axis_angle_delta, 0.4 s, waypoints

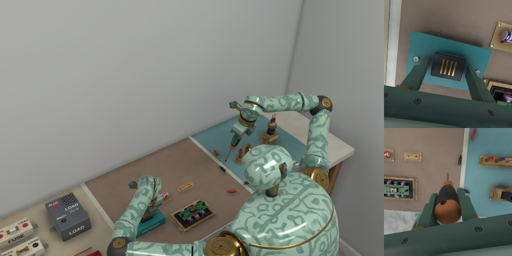R 453 -231 276, 29 1 -96, 14 -99 4, 33. L 545 187 54, 20 -3 -98, -14 -99 0, 66. Base. Camera -365 853 1373, 56 -56 -61, -70 -72 2

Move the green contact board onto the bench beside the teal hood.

right position: 0.0 0.0 0.0; gripper: 0.0
left position: -0.2 -0.3 2.8
base: 0.0 0.0 0.0
